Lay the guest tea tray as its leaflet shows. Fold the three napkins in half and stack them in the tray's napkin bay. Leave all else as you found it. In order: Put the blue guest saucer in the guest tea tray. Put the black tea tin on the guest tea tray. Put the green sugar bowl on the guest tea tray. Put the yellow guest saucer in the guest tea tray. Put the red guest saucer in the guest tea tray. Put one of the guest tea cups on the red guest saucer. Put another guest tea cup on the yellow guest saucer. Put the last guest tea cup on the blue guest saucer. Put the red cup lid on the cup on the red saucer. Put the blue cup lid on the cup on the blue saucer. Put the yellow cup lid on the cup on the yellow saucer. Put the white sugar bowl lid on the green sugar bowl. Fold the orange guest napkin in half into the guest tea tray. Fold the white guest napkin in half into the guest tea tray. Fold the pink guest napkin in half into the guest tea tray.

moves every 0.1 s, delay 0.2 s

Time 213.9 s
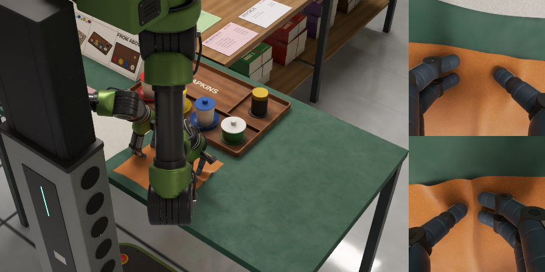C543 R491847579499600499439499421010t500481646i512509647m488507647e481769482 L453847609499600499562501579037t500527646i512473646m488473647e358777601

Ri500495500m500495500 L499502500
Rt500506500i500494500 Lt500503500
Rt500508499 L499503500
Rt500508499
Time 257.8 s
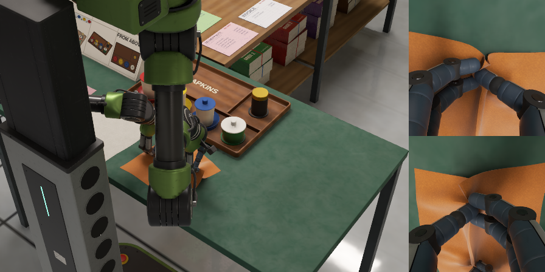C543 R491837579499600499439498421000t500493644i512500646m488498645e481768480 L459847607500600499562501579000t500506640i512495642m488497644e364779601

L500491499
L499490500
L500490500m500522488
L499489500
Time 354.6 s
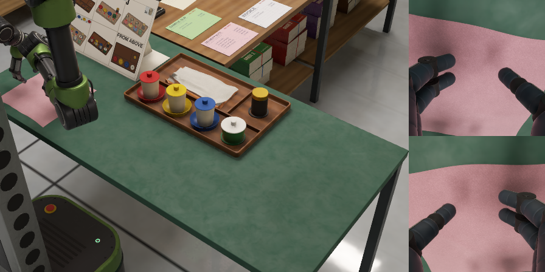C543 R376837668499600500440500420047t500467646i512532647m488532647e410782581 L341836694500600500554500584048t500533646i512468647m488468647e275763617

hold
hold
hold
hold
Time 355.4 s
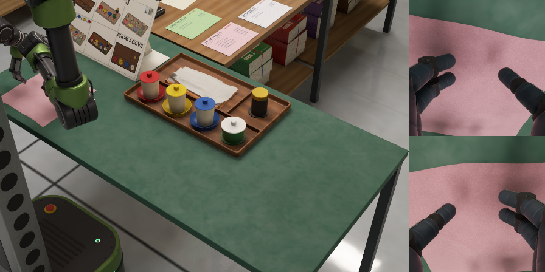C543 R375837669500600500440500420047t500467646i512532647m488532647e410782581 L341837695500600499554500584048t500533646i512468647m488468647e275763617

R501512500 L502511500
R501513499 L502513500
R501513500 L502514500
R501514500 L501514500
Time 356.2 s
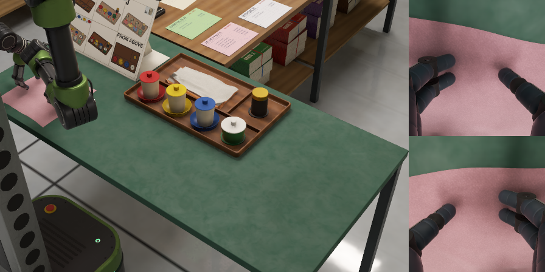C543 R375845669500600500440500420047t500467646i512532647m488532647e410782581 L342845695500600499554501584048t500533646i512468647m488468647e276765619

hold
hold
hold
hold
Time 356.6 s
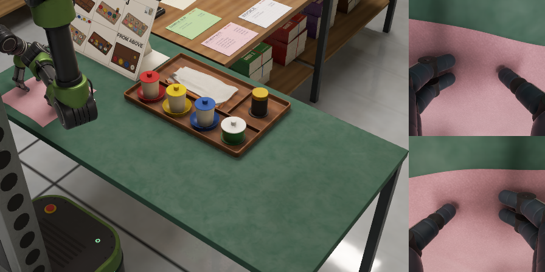C543 R375847669500600500440500420047t500467646i512532647m488532647e410782582 L342846695500600499554500584048t500533646i512468647m488468647e277766620

R500501499 L500500500
R500502499 L500502500
R500503499 L500503500
R500504500 L500504500
Rt500499499 L500505499500499501500
L500504499
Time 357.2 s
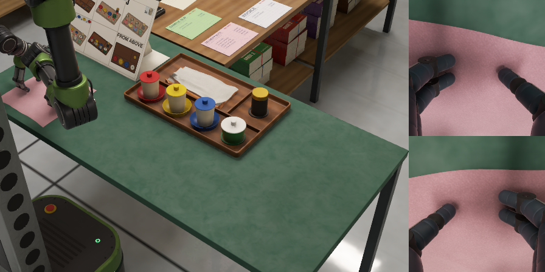C543 R375847669500600500440500420047t500467646i512532647m488532647e410782582 L342847695500600500554500584048t500533646i512468647m488468647e277766620

hold
R501503500 L500503500
R501502500500500500500
Lt500501500
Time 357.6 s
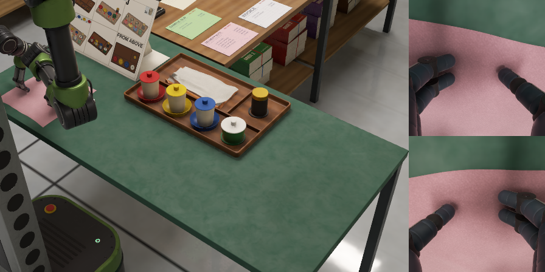C543 R375847669499600500440499420048t500467645i512531646m488532646e409782582 L342847695500600500554500584048t500533646i512468647m488468647e276766620

R501503500t500500501i500501501 Lm500501500
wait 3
Rt500505500i500495500m500495500 Lt500495500i500505500m500505500
hold
R500503499
Rt500505500i500495500m500495500 L499503499t500501500i500505500m500502500
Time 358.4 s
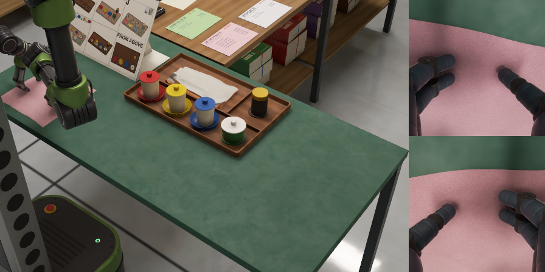C543 R375847669499600500440499420047t500467646i512532647m488531647e409782582 L342847695500600500554500584046t500532645i512469647m488468647e276766621

Rt500506500i500499500m500495500 Lt500501500i500505500m500501500
Rm500495500 Li500505500
R501503500t500506500m500495500 Li500505500
Rt500506500m500495500 Li500505500
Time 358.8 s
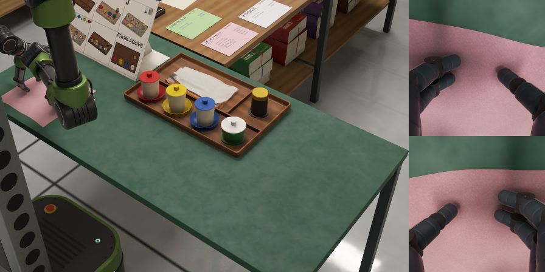C543 R375847669499600500440500420042t500470646i512531647m488526647e410782582 L342847695500600500554500584044t500532645i512474647m488468647e276766620

Rt500507499i500499500m500495500 Li500506500
Rt500507499m500495500 Lt500494499i500505499m500505499
Rt500507499m500495500 Lt500480494i500515495m500515496
Rt500506500m500495500 Lt500468488i500524491m500524493
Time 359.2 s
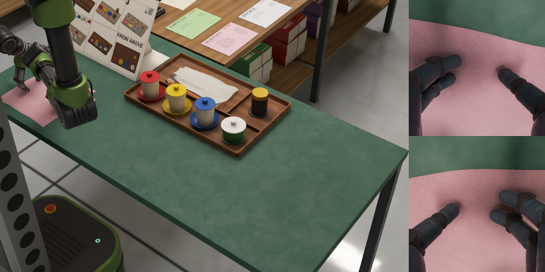C543 R376847669500600500440500420037t500472646i512532647m488521647e409782582 L342847695499600500554501584043t500533645i512475647m488469647e276766620

R500503499t500506500m500495500 Lt500469486i500528489m500525491
Rm500499500 Lt500478490i500521492m500520493
Rt500507499 L500501500t500488496i500514496m500514496
R500500500t500507499 L500500500t500514512i500491508m500491508
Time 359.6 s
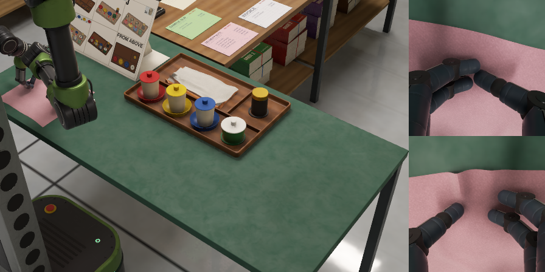C543 R375847669499600500440499420031t500477646i512531647m488519647e410782582 L342848695499600499554501584000t500503634i512497639m488492640e276766621

Lt500513511i500493507m500492508
Rt500506500 Lt500510509i500496505m500494506
Rt500505500 Lt500501503i500500502m500500502
Rt500505500 Lt500499501i500503501m500502501
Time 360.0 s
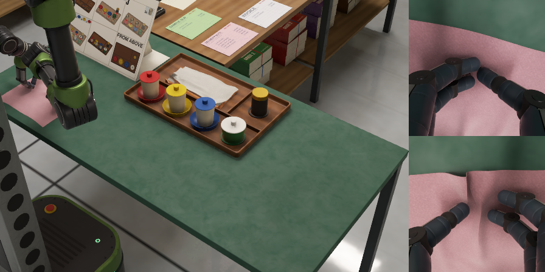C543 R375847669499600500440499420024t500484645i512531647m488519647e410782582 L342847695500600500554501584000t500510643i512494645m488491645e276766621

R500499500t500505500 L500501499t500497501i500504501m500503501
R500496500t500505500 L500499499m500504500
R500493500t500489500i500492500m500504500 L500496499t500506500i500490500m500494500
R500494499t500483500i500494500m500507500 L500494500t500517500i500479499m500485500
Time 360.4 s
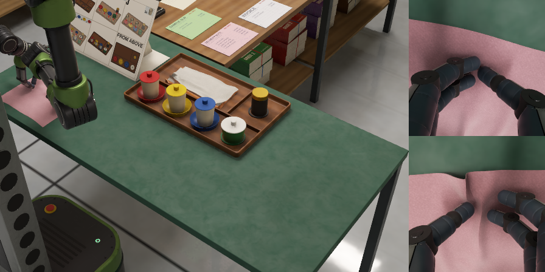C543 R375847669499600500440499420018t500489646i512531647m488519647e409782582 L342847695499600500554501584000t500509645i512495647m488492647e276766620

R499496498t500484500 L500493500t500504500i500491499m500496500
R498498497i500499500 Lt500507500i500491500m500493500
R498500497 Lt500509500i500490500m500489500
R499502498 Lt500517500i500484500m500482500
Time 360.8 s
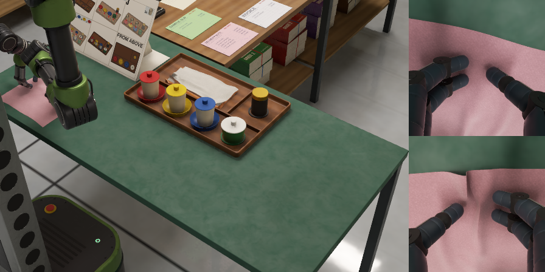C543 R375845669499600500440499420033t500475646i512525647m488524647e410782582 L342845695499600499554501584017t500518646i512483646m488485647e276766620

R500504499 Lt500514500
R500505499
R500505500
hold
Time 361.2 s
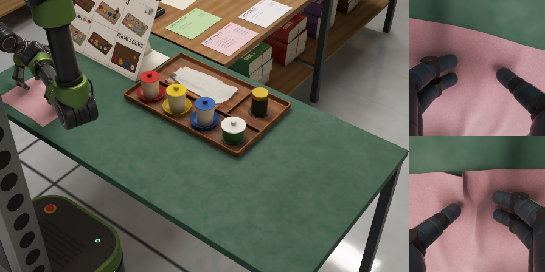C543 R375846668499600500440499420035t500473646i512525647m488525647e410782581 L342845695499600499554501584045t500532646i512470647m488470647e276765620

hold
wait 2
R500501499
R500502499
R500503499
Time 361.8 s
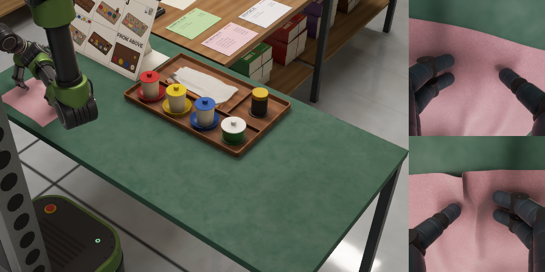C543 R375847668499600500440499420035t500473646i512525647m488525647e410782582 L342845695499600499554501584049t500534646i512467646m488467647e276765620

R500504500
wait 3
R500503500
hold
R500502499 L500499500
hold
Rt500501500i500499500m500499500
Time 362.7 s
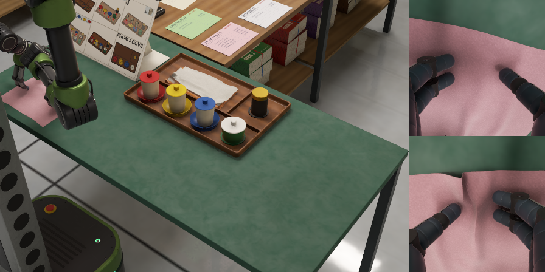C543 R375847668499600500440499420035t500473646i512525647m488525647e410782582 L342845695499600499554501584049t500534646i512467646m488467647e276765620

Rt500505500i500495500m500495500
R500503500
Rm500495500
Rt500506500i500494500m500494500
R501503500t500506500
R501502500i500494500m500499500
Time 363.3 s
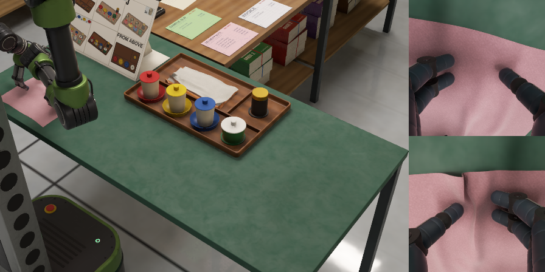C543 R374847668499600500440499420030t500477646i512523647m488524647e410782582 L342845695499600499554501584049t500534646i512467646m488467647e276765620

Rt500506499i500499499
Rt500506499
Rt500505500
Rt500504500
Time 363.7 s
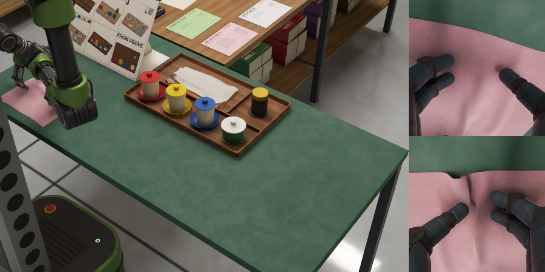C543 R374847668499600499440499420023t500483645i512523647m488523647e410782582 L342845695499600499554501584049t500534646i512467646m488467647e276765620

R501503500t500504500
Rt500505500
Rt500505500
Rt500505500
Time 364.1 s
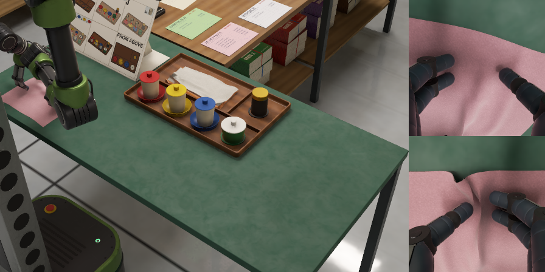C543 R375847668499600500440499420018t500488645i512522646m488524647e410782581 L342845695499600499554501584049t500534646i512467646m488467647e276765620

Rt500505500
R500502499t500506499
R500503499t500506499
Rt500506499
Rt500501499m500498499
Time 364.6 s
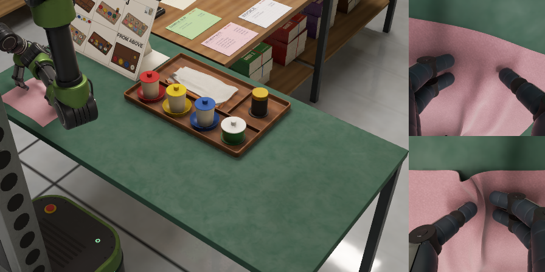C543 R375847668499600500440499420013t500493646i512522646m488525647e410782581 L342845695499600499554501584049t500534646i512467646m488467647e276765620

Rt500512493i500489497m500488496
Rt500522485i500480493m500478492
Rt500527480i500475490m500473490
R500501500t500521485
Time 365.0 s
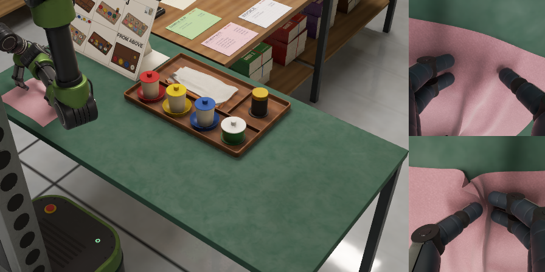C543 R375847668499600499440499420001t500501642i512518645m488520645e410782581 L342845695499600499554501584049t500534646i512467646m488467647e276765620

Rt500520486
R500502500
hold
R500503500
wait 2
L502501499t500499500
L503501498t500493498i500504499m500505499
L503502497t500496500i500503500m500504500
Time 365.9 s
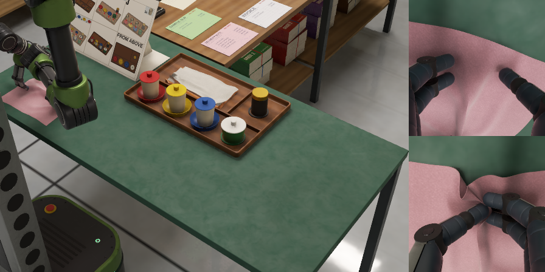C543 R375848668499600499440499420000t500504640i512515644m488516644e410782582 L342845695499600499554501584049t500534646i512467646m488467647e276765620

L502503498t500491498i500507499m500507499
L502505499t500483495i500514497m500514497
L501505499t500502500i500500501m500499500
Lt500506502i500497501m500496501
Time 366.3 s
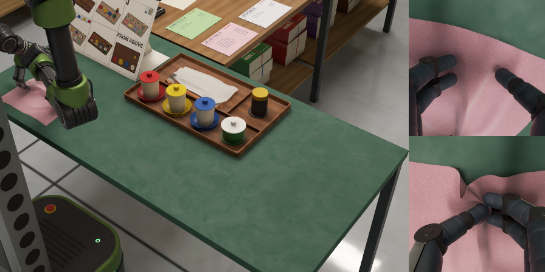C543 R375848668499600499440499420000t500504640i512515644m488516644e410782582 L342845694499600500554501584040t500529645i512471646m488471646e274765622

Lm500493502
hold
hold
hold
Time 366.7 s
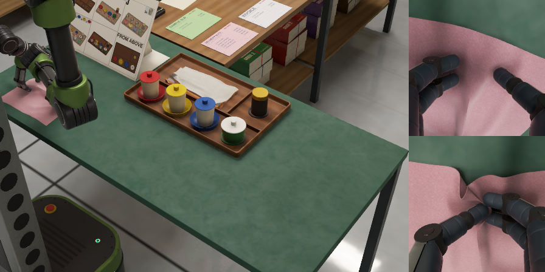C543 R375848668499600499440499420000t500504640i512515644m488516644e410782582 L343847694499600499554501584039t500528645i512472646m488472646e274766622

L501501500
L501503500
L501504500
L500504500
L500504500
Lt500502500
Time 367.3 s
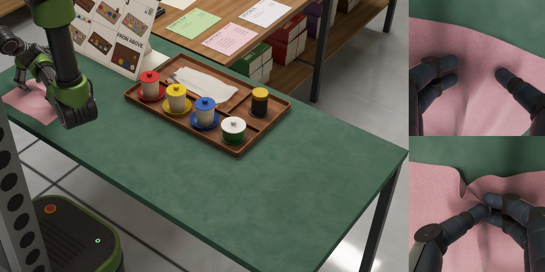C543 R375848668499600499440499420000t500504640i512515644m488515644e410782582 L343847694499600500554500584040t500529645i512472646m488471647e274766623

L500503500
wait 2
Lt500503501
hold
Lt500498501i500504500m500504500
L500502500t500496500m500505500
Li500504500
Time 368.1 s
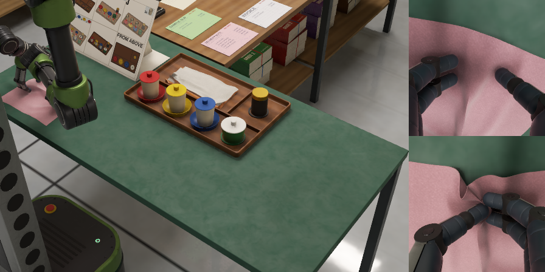C543 R375848668499600499440499420000t500504640i512515644m488515644e410782582 L343847694500600500554501584041t500529645i512471646m488471647e274766622

Lt500495500i500504500m500505500
L500503500t500495500i500504500m500505500
Li500504500m500505500
Lt500495500i500504500m500501500
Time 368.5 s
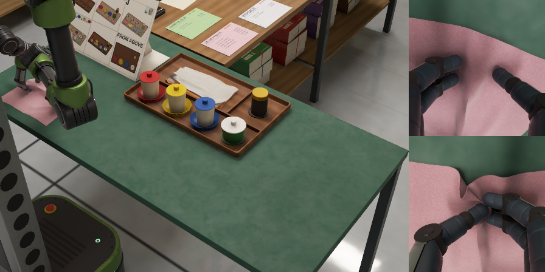C543 R375848668499600499440499420000t500504640i512515644m488515644e410782582 L343847694499600499554501584034t500526645i512476646m488473647e274766622

Lt500495500i500504500
Lt500495500i500504500
L499503499500500500500t500494500i500504501
L499503499i500504501m500501500
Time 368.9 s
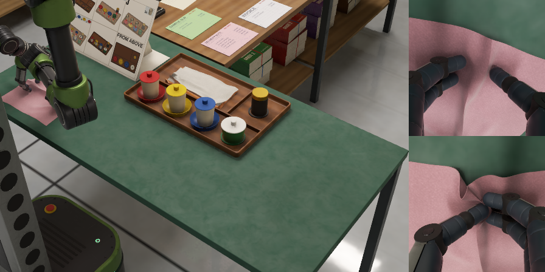C543 R375848668499600499440499420000t500504640i512515644m488515644e410782582 L343847694500600500554500584029t500523646i512480646m488472647e275766622

Lt500494499i500505500
Lt500493499i500506499
Lt500494500i500506500
Lt500495500i500506500
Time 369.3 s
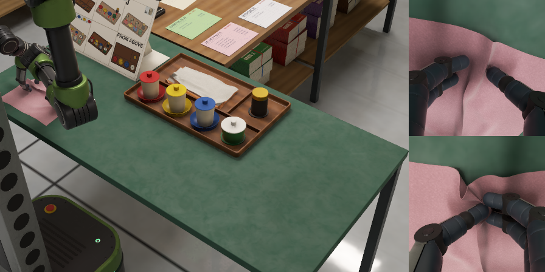C543 R375848668499600499440499420000t500504640i512515644m488515644e410782582 L343847694500600500554500584023t500518646i512484647m488472647e274766622

Lt500495500i500501500
Lt500494500
Lt500494500
Lt500494500
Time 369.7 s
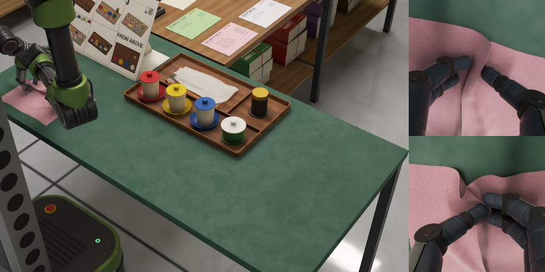C543 R375848668499600500440499420000t500504640i512515644m488515644e410782582 L343847694499600500554501584016t500512646i512485647m488473647e274766622

Lt500494500
Lt500493499
Lt500493499
Lt500492496i500506498m500506499
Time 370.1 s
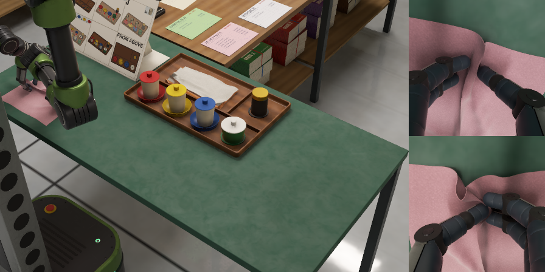C543 R375848668499600499440499420000t500504640i512515644m488516644e410782582 L343847694500600500554500584013t500508647i512484647m488473647e274766622

Lt500481489i500516493m500516495
Lt500473481i500525488m500525491
Lt500474481i500525488m500525491
L500502500m500521492
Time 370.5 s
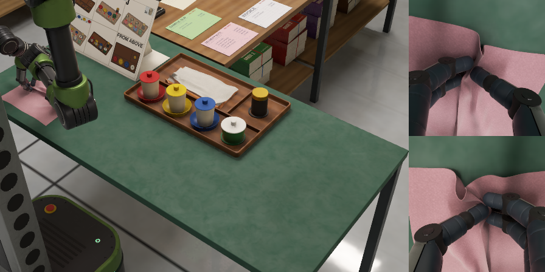C543 R375848668499600499440499420000t500504640i512515644m488515644e410782582 L343847694500600500554500584000t500501643i512488646m488479645e274766622

L500503500
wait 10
R500500500 L500501499
R500498500 L500499499
R501494500 L500496499
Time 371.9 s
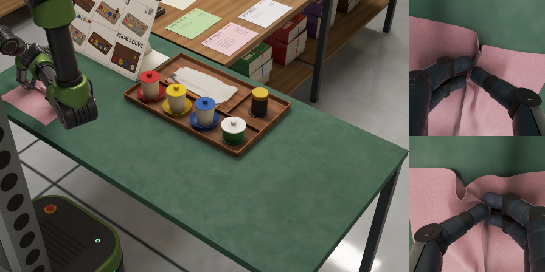C543 R375848668499600499440499420000t500504640i512515644m488515644e410782582 L343847694499600500554501584000t500500643i512487646m488482644e274766623

R501491500 L500492499
R501488500 L500488499
R500487500 L500486499i500527487
R500485501 L500486499
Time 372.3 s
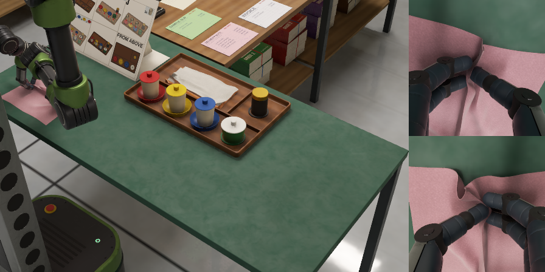C543 R375846668499600500440499420000t500504640i512515644m488515644e410782581 L343846694499600500554501584000t500500643i512486646m488484644e274766622

R500485501 L501486500
R500485501 L501486499
R500486501 L501486499
R500487501 L500487499
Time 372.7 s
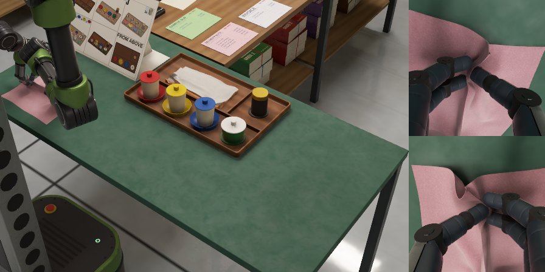C543 R375842668499600500440499420000t500504640i512515644m488515644e410782581 L343842694500600500554500584000t500500643i512486646m488484644e273765622

R500489501 L500489499
R500491500 L500491499499500500500
R501494500 L500494499
L500496500
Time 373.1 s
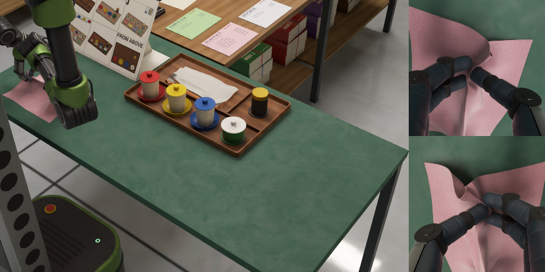C543 R375837669499600500440499420000t500504640i512515644m488515644e410782582 L343837694500600500554501584000t500500643i512486646m488484644e272764621

hold
R500499499
hold
hold
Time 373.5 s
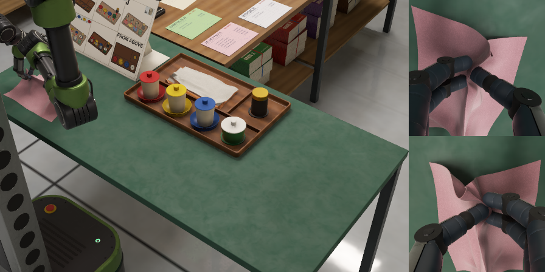C543 R375836669499600500440499420000t500504640i512515644m488515644e410782582 L343836693500600499554501584000t500500643i512486646m488484644e272764621

R500500500
hold
R500498500 L501498500
R501495500 L501494499
R501489500 L502489499
R502484500 L502484499
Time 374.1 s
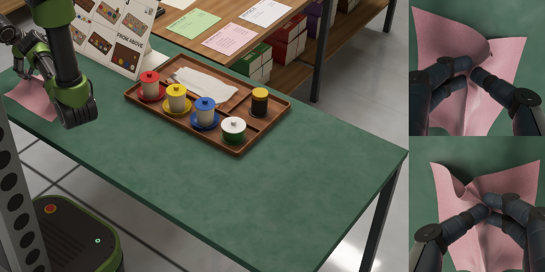C543 R375835669499600500440499420000t500504640i512515644m488515644e410782582 L343836694500600499554501584000t500500643i512486646m488484644e272764621

R503479500 L503479500501500500500
R504477500 L503476499
R505475500 L505475499
R506475500 L507475499
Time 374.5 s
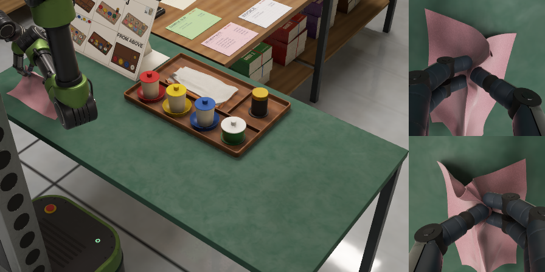C543 R375831669499600500440499420000t500504640i512515644m488515644e410782582 L344831693500600499554501584000t500500643i512486646m488484644e271764621

R508476500 L509475500
R511477500 L511476500
R513477501 L513477500
R514478500 L514478500t500474481
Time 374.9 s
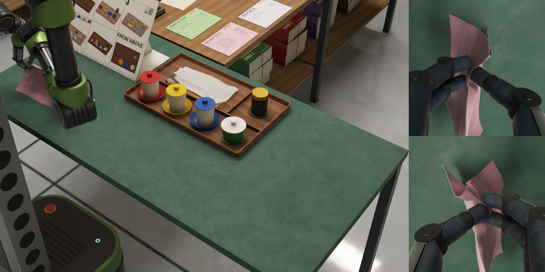C543 R377823669499600500440499420000t500504640i512515644m488515644e409782582 L345823693500600500554500584000t500500643i512486646m488484644e269764624

R514479500 L514479500
R512481500 L512481500
R511485500 L510484499
R508489500 L508488500
